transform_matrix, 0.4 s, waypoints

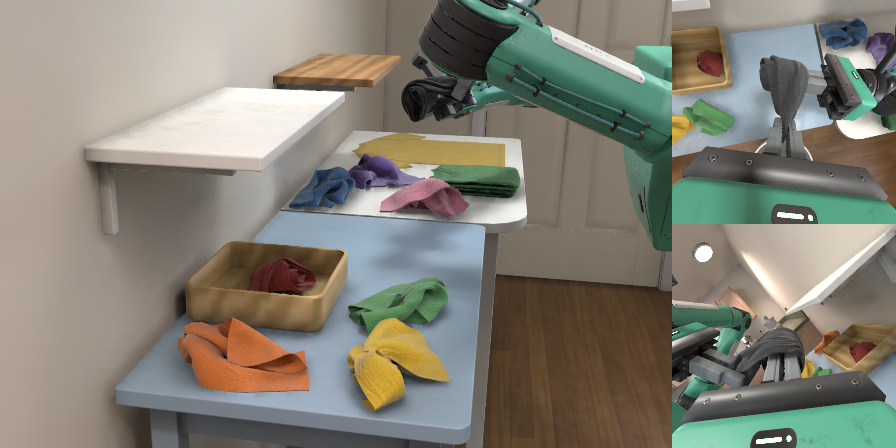R 524 -48 1102, 25 96 13, 84 -15 -52, 4. L 449 -31 1118, 42 -15 -90, -34 -94 0, 7. Base. Camera 376 1408 1328, 19 -93 -31, -98 -21 1
right matrix: 0.481 0.840 0.252 0.524 -0.237 -0.152 0.959 -0.048 0.844 -0.521 0.126 1.102; gripper: 0.004
left matrix: 0.844 -0.336 0.418 0.449 -0.302 -0.942 -0.147 -0.031 0.443 -0.002 -0.896 1.118; gripper: 0.007
base: 0.000 0.000 0.000

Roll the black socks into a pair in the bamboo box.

right matrix: 0.483 0.839 0.252 0.524 -0.239 -0.151 0.959 -0.047 0.843 -0.523 0.127 1.102; gripper: 0.000
left matrix: 0.845 -0.336 0.416 0.458 -0.303 -0.942 -0.146 -0.025 0.441 -0.003 -0.898 1.097
